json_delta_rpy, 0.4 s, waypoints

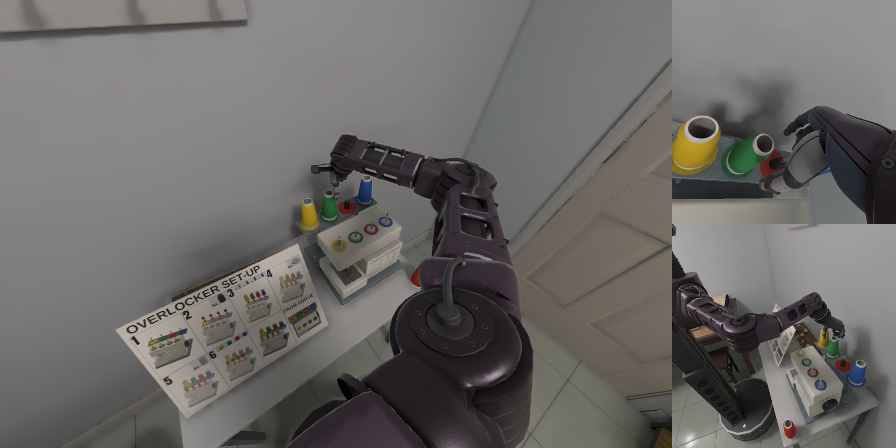R 526 -469 310, 1 2 -100, 81 -59 -1, 42, tips 13 1 105, 13 77 105, 5 36 60, -8 34 53, -18 33 47. Base. Head -45 46. Camera 109 -60 753, 49 -49 -72, -71 -71 0

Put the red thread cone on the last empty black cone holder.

{"arm": {"position": {"x": -88.2, "y": -31.8, "z": 1.9}, "rotation": {"roll": -0.3, "pitch": 0.5, "yaw": 6.6}, "thumb": {"thumb_x": 0.3, "thumb_y": 0.1, "thumb_z": 0.0}, "index": {"index_x": 0.1, "index_y": 0.0, "index_z": 0.0}, "middle": {"middle_x": 0.0, "middle_y": 1.0, "middle_z": 1.7}, "ring": {"ring_x": -0.1, "ring_y": -0.2, "ring_z": 1.0}, "little": {"little_x": -0.4, "little_y": 0.6, "little_z": 1.1}}, "base": {"forward": 0.2, "left": 0.1, "turn_left": 0.0}, "head": {"pan": 0.2, "tilt": 0.0}}
